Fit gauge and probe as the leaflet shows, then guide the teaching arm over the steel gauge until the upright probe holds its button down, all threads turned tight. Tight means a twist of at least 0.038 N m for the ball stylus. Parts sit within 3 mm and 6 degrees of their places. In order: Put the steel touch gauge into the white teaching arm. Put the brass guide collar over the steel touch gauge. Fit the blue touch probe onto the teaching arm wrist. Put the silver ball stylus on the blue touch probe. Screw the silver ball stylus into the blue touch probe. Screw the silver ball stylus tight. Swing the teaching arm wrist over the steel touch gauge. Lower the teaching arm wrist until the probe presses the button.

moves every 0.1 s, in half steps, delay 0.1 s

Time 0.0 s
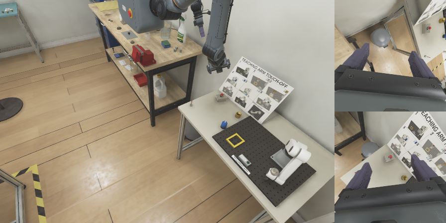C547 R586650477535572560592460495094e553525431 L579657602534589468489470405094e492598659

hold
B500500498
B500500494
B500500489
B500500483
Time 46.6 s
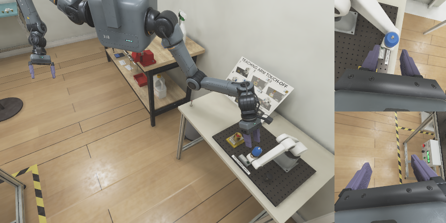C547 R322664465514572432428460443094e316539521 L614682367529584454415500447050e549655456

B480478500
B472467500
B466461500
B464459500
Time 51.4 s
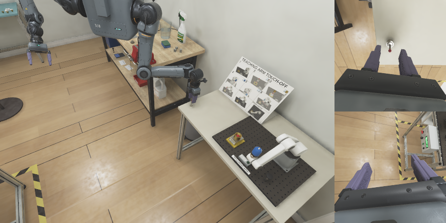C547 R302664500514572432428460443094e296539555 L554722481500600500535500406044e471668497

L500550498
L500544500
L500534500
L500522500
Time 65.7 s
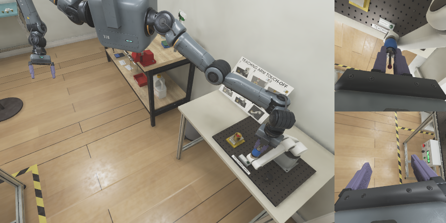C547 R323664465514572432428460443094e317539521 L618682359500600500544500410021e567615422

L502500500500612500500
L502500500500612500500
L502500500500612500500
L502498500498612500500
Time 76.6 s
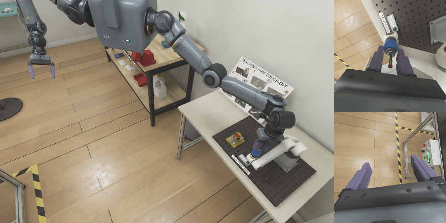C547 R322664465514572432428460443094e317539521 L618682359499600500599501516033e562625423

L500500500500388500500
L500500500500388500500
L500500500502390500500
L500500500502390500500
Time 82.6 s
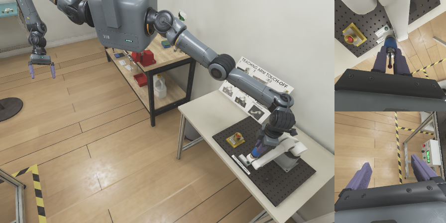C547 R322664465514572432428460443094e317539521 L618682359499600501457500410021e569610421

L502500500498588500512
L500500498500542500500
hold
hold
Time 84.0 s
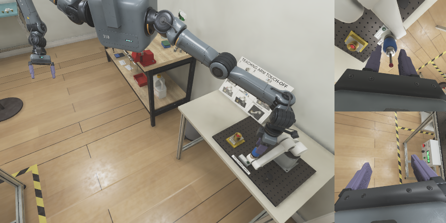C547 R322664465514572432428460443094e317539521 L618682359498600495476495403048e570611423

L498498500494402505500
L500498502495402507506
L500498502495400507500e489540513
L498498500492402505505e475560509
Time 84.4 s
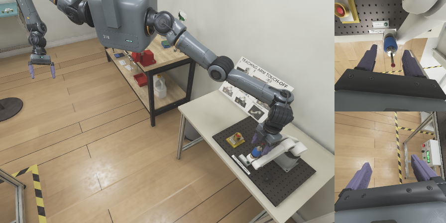C547 R323664465514572432428460443094e317539521 L618681360500599490550491414060e569618426

L496502502489406507500e452580505
L499506506485412510503e440586505
L497514510477418511500
L495520513469426512500
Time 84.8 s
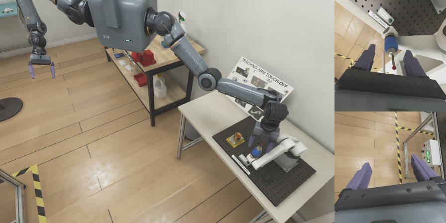C547 R322664465514572432428460443094e317539521 L617683361504597475596489474068e557636428

L496524515459436511500
L494528515453442507500
L494532517449448508500
L496534517442456507500
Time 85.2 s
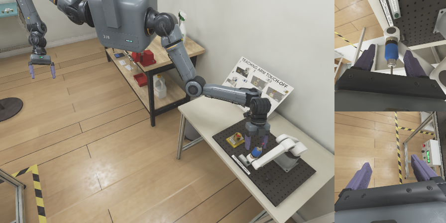C547 R322664465514572432428460443094e317539521 L616688364513585449599494515068e542654438

L499536510436468503500
L501542506433478497500
L502544502433486494500
L502544498434492489500e473510509
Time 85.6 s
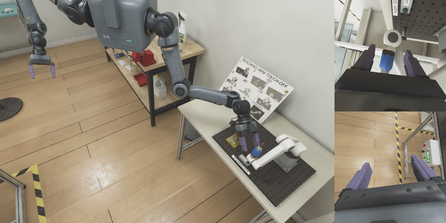C547 R322664465514572432428460443094e317539521 L616697367525551418594508534068e527664448

L503536490449496490500
L505526477465498494500
L511516469481498496500
L510510467
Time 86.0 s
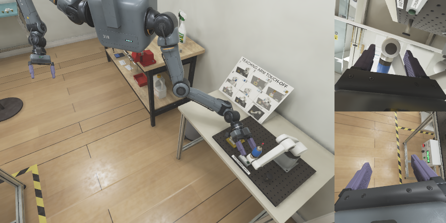C547 R323664465514572432428460443094e317539521 L618704362530524408593512534068e530662447

L507506471498500500500
L504504481498500500463
L501504492500500500500
hold
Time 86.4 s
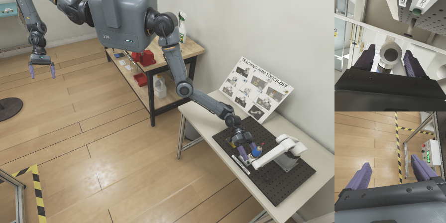C547 R323664465514572432428460443094e317539521 L619705359530523407593513533066e533661446

hold
hold
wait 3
L500494498503502494500
L498490500504502485500
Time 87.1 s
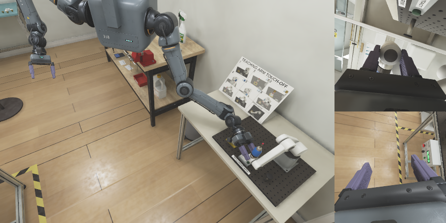C547 R323664465514572432428460443094e317539521 L619705359530524408593513534047e533661446

L498478500509502473500
L496466502514502460500
L499452508516504446500
L500440516517508438500e464516524
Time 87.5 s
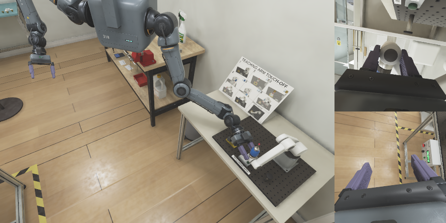C547 R322664465514572432428460443094e317539521 L617701359534525409594483531047e527664448

L497436523516510432500e471516531
L493442525516512430500e479516543
L489448529512516430500e489514549
L490450535510518430500
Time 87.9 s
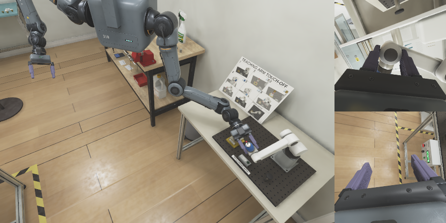C547 R322664465514572432428460443094e317539521 L615692364537521409579441518047e522667457

L490450537508518431500
L491454541506520429500
L493460545504522429500
L495462549502522431500e531490561
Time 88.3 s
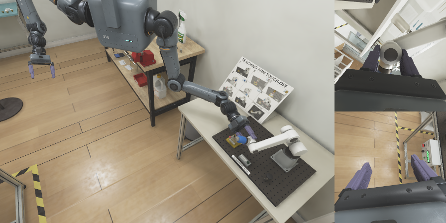C547 R322664465514572432428460443094e317539521 L612683373531510405540408503047e525667472

L497464549498522430500e537486558
L502466550496520430500e547480559
L504470550494520430500e555474558
L506474550492520430500e562466553
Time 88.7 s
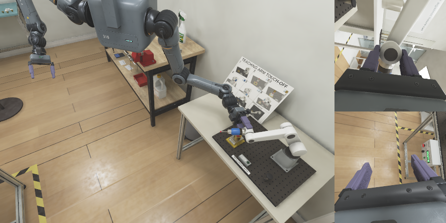C547 R322664465514572432428460443094e317539521 L611677384516497401488401501047e535663485

L507478547488518431500
L509482545486516433500
L509486541484516433500
L510490537483514436500
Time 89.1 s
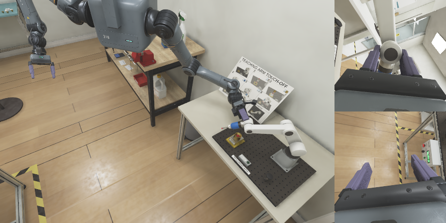C547 R322664465514572432428460443094e317539521 L613674394496485401441421515048e553651493

L509494529483512438500
L509498523483508440500
L506500519482506446500
L504502516485504455500
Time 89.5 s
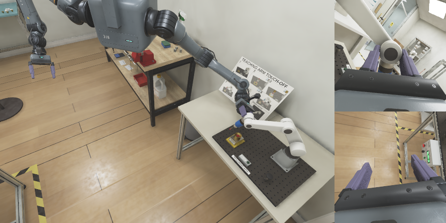C547 R323664465514572432428460443094e317539521 L615673400479478405414459529048e568638491

L501508510488502465500
L499514506489502473500
L499522506494500481500
L498522504497500488500
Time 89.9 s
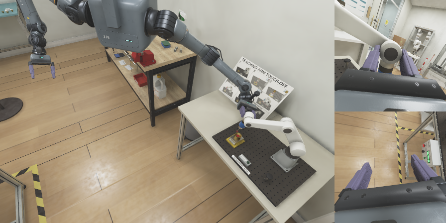C547 R323664465514572432428460443094e317539521 L615674401472476407407484533048e571635487

L498522502
L500520502
L500516502
L502514500
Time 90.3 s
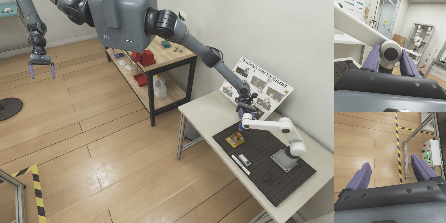C547 R322664465514572432428460443094e317539521 L615678402470475408406489533047e571636484

hold
hold
hold
L500508500502500500500
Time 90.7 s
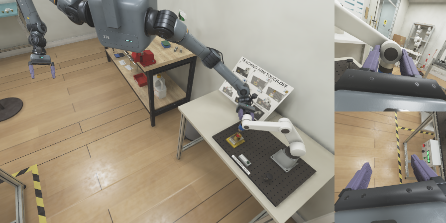C547 R323664465514572432428460443094e317539521 L615679402470475408406489533047e571636483

L500512502500500498500
L500514502500500498500
L498516500502500498500
L500516500
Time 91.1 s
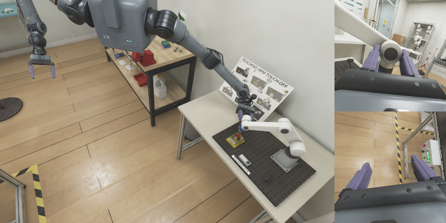C547 R323664465514572432428460443094e317539521 L615681402469475408406493534047e571637480

L500516500
L500514500
L502510500
L502508500
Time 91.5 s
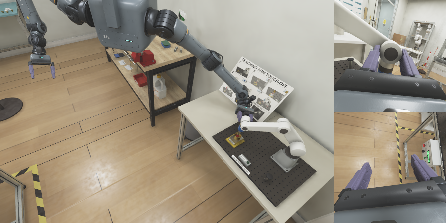C547 R322664465514572432428460443094e317539521 L615683402469475408406493534047e571637478

hold
hold
L500506500500500502523
L500504500500500500500
L500502500500500500500
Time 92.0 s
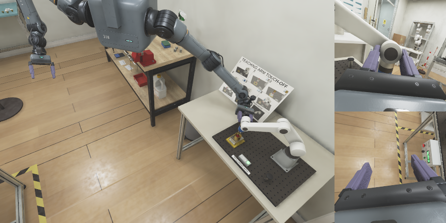C547 R323664465514572432428460443094e317539521 L615683402469474409406493534047e571637477

hold
L502502504
L503498510
L507494523e498498520
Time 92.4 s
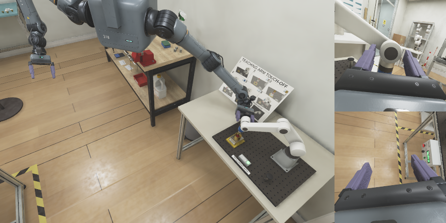C547 R322664465514572432428460443094e317539521 L615683403469474409406494534070e571637477

L510492537e499496530
L507488547508500499500
L502478554514500496500
L490470557523500491500
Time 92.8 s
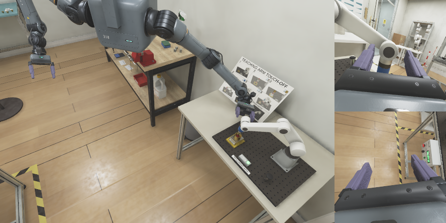C547 R322664465514572432428460443094e317539521 L617681411469478408406493533070e572634490

L476466555531500488500
L472462555535500488500
L472460557535500488500
L477468547529500489500e476452571
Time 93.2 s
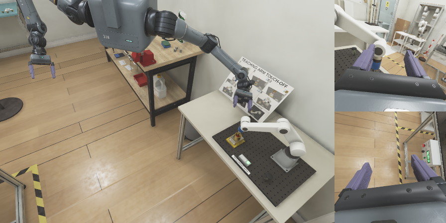C547 R322664465514572432428460443094e317539521 L612673424468504405405493531070e567620517

L483480532519502494500e482480534
L490488515510502497500e491496513
hold
hold
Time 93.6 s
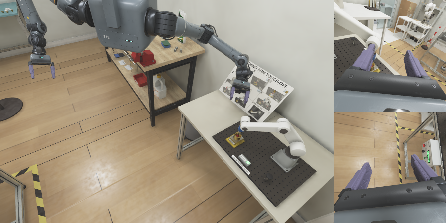C547 R322664465514572432428460443094e317539521 L609669430469518407405494531070e564617522

hold
hold
hold
hold
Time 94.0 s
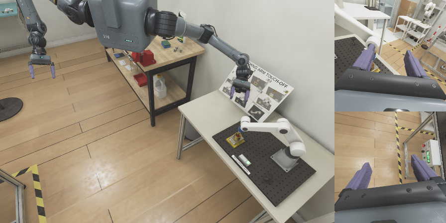C547 R322664465514572432428460443094e317539521 L609669430468517407405494531070e564617522

hold
hold
hold
hold
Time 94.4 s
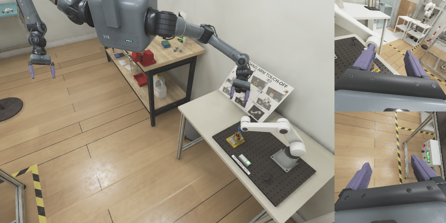C547 R322664465514572432428460443094e317539521 L609669430468517407405494531070e564617522

hold
hold
hold
hold
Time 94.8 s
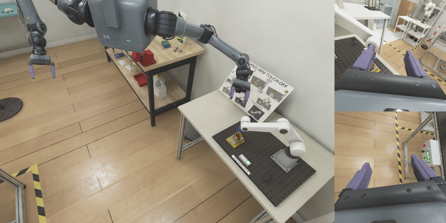C547 R322664465514572432428460443094e317539521 L609669430468517407405494531070e564617522

done
